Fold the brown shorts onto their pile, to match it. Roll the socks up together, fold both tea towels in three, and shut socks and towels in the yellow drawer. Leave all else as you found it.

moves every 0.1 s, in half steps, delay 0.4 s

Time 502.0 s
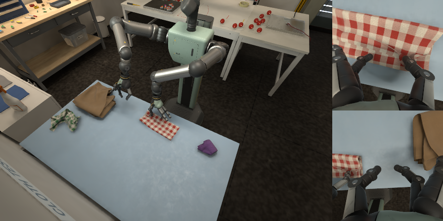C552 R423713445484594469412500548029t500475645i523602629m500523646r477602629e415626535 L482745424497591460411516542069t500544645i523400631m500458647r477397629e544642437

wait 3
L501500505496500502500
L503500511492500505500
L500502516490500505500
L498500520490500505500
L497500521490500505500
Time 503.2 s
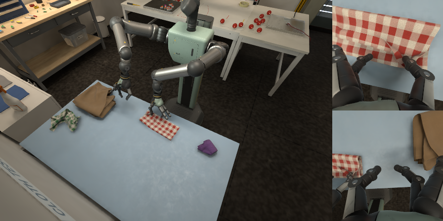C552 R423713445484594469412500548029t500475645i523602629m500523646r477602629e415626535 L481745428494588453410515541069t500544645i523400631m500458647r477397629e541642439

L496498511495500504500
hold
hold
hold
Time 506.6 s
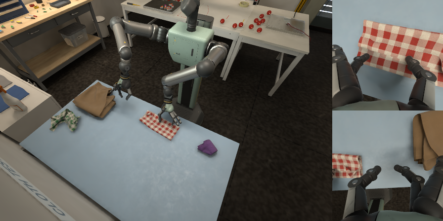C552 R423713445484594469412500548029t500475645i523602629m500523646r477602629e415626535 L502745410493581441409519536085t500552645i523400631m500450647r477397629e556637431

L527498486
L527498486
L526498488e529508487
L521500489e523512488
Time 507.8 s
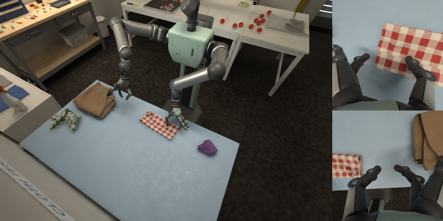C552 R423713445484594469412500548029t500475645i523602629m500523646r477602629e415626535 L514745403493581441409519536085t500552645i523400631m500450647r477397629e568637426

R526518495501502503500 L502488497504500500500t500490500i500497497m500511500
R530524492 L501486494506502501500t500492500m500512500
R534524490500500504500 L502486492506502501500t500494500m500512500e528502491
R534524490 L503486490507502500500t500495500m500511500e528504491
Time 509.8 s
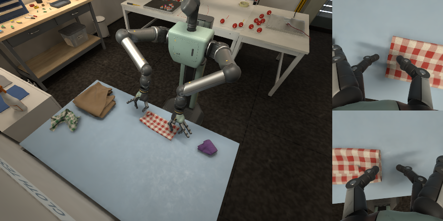C552 R454735432475592469414494550039t500471645i523602629m500528646r477602629e430635505 L518742388489591460411508544040t500530645i523401632m500472646r477398629e589638422

R514524508497500501500 L503522502504500498500
R508518510 L502518504504500498500
R505508508497500501500 L501510503e495518497
R501502505
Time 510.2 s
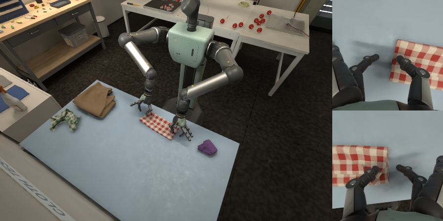C552 R459741431474591468414493550039t500471645i523602629m500528646r477602629e434637500 L520745386489593465411506545040t500530645i523398629m500472646r477398629e591640422

hold
hold
hold
hold
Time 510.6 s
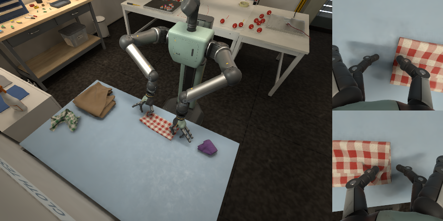C552 R460744432473590467414493551039t500471645i523602629m500528646r477602629e434639500 L520748386490594466411507545040t500530645i523397629m500472646r477398629e590643421

R499498502 L498496503
R498498503 L496496502
hold
R499498502
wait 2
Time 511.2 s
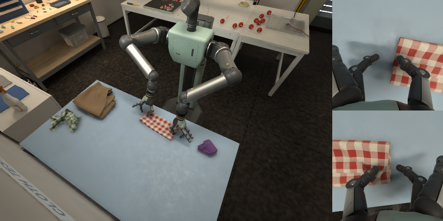C552 R459744432473590467414493551039t500471645i523602629m500528646r477602629e434639500 L520747386490594466411507545040t500530645i523397629m500472646r477398629e590643421

L503498507
L504498509
L506498513
L508498514497500501500
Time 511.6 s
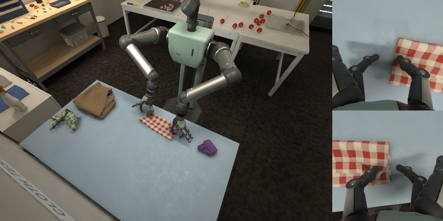C552 R459744432473590467414493551039t500471645i523602629m500528646r477602629e434639500 L519747386490594466411507545040t500530645i523397629m500472646r477398629e590643421

L508500514
L508500514499502502500
L510498515499502502500
L508498514497500501500
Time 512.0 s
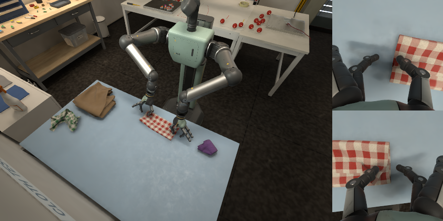C552 R459744432473590467414493551039t500471645i523602629m500528646r477602629e434639500 L521747388489593466411507545040t500530645i523397629m500472646r477398629e591643421

L506500513
L504500509
L503498507
hold
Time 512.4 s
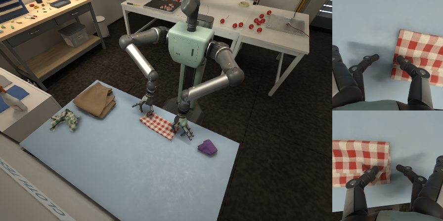C552 R459744432473590467414493551039t500471645i523602629m500528646r477602629e434639500 L522748391488593465411506546040t500530645i523397629m500472646r477398629e594642421

hold
hold
R501500505 L502498504499500502500
R504502509 L505498508
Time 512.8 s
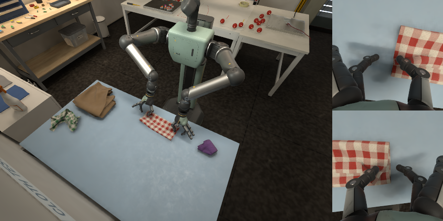C552 R459744432473590467414493551039t500471645i523602629m500528646r477602629e434639500 L523748392488593464411507546040t500530645i523397629m500472646r477398629e594642421

R506506513 L507498511
R510508515497500501500 L508498514497500501500
R510508515 L510498515
R509506517 L510498515497500501500
R509504517499500502500 L509498517
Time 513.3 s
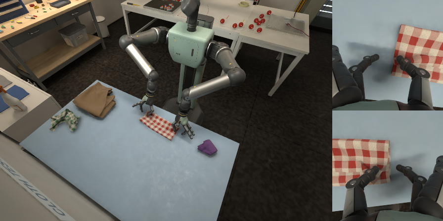C552 R460745434473590467414493551039t500471645i523602629m500528646r477602629e434639500 L524748393488592464411506546040t500530645i523397629m500472646r477398629e595642421

R509504517497500501500 L509498517496500502500
R507502516497500501500 L510498518
R507502516 L511500516496500502500
R506502513499500502500 L509500512
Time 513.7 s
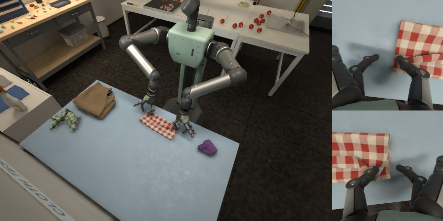C552 R462746437473590465414493551039t500471645i523602629m500528646r477602629e434640500 L525748396487592462411506546040t500530645i523397629m500472646r477398629e597642421

R504500509 L505500510
R501500505
hold
hold
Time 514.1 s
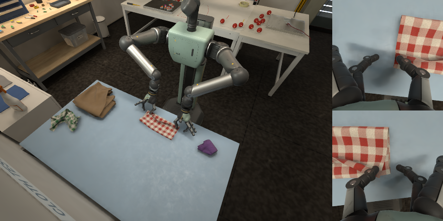C552 R463747440472589464414493551039t500471645i523602629m500528646r477602629e434641500 L528748399485590460411506546040t500530645i523397629m500472646r477398629e600643421

R501498503
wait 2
L499488506
L497478510500498500500
R499500502498500499500 L497474512501498498500
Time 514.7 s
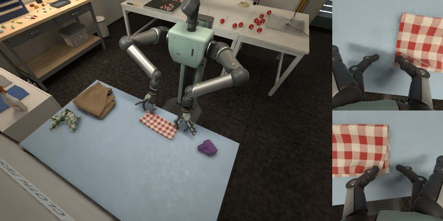C552 R463747440472589464414493551039t500471645i523602629m500528646r477602629e434641500 L528748399486591460411506546040t500530645i523397629m500472646r477398629e600643421

L494476510
R498500503 L485486502501500498500
R495498504 L475496492503500499500
R495500504 L471500487504500498500
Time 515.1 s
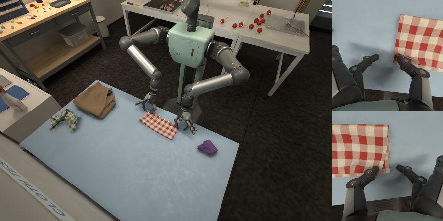C552 R463747440472589464414494551039t500471645i523602629m500528646r477602629e433641500 L527744400486591460411506545040t500530645i523397629m500472646r477398629e600641422

R495500504 L469500489
R495498504 L470500491503500499500
R493498503 L471500490503500499500
R493498503 L481504493
